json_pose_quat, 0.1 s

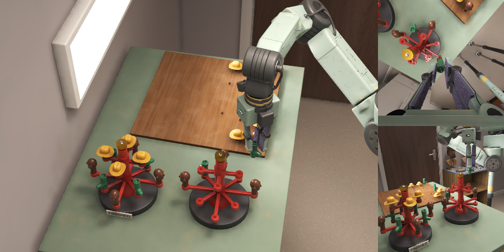R 536 208 231, 0 -1 -100, -71 -71 0, 18. Base. Camera 300 1208 1320, 26 -65 -71, -93 -36 -2
{"arm": {"position": [0.536, 0.208, 0.231], "rotation": [0.003, 0.923, -0.384, 0.001], "gripper": 0.018}, "base": [0.000, 0.000, 0.000]}

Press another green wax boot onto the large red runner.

{"arm": {"position": [0.534, 0.255, 0.209], "rotation": [0.000, 0.915, -0.404, -0.002], "gripper": 0.000}}
